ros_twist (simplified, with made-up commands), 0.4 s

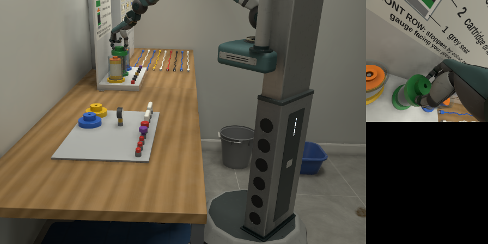R 710 268 170, 0 0 -100, 93 36 0, 34, tips 15 13 124, 15 81 125, 7 44 74. Base. Camera -828 1379 518, 65 -67 -37, -71 -70 3

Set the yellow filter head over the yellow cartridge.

twist: {linear: {x: -0.001, y: 0.003, z: 0.049}, angular: {x: 0.00, y: 0.00, z: 0.00}}
gripper: {position: 0.035}
thumb: {thumb_x: 0.000, thumb_y: 0.000, thumb_z: 0.000}
index: {index_x: 0.000, index_y: 0.000, index_z: 0.000}
middle: {middle_x: 0.000, middle_y: 0.000, middle_z: 0.000}
cmd_vel: {linear: {x: 0.000, y: 0.000}, angular: {z: 0.000}}
